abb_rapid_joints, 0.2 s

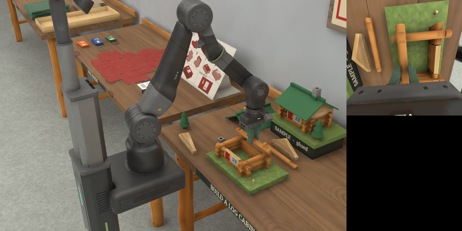R joints 10 36 99 0 44 79, 474 -137 108, 0 0 -100, -100 -3 0, 19. Torso joints 488. Base. Camera -432 -1228 1036, 39 77 -50, 88 -47 -4
MoveAbsJ [9.6,36.3,99.5,-0.2,44.2,78.6], vmax, fine, tool0;
g_MoveTo 18.8;
Set_torso [487.8];
Set_base [0.0,0.0,0.0];

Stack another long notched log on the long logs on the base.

MoveAbsJ [9.6,36.9,99.9,-0.2,43.3,78.7], vmax, fine, tool0;
g_MoveTo 0.0;
Set_base [-0.2,-0.2,0.0];
